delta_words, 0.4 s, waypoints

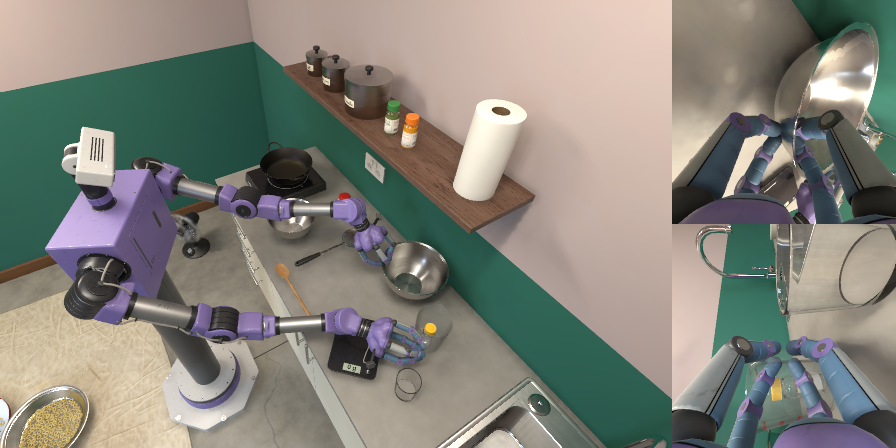R 278 1161 523, 93 17 -32, 11 70 71, 21, tips 0 -19 179, 18 0 180, 0 21 179, -19 0 180. L 197 1144 888, 51 82 -26, 84 -41 37, 11, tips 0 16 173, 15 -3 173, 2 -15 173, -13 3 172. Camera 1248, 0 72 69, 100 0 0

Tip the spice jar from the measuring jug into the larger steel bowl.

R right 0 close 21t500521487i470500479m500470481r531500479 L right 1 up 1 tipright 1 close 11t500494497i488503493m498512493r509497494
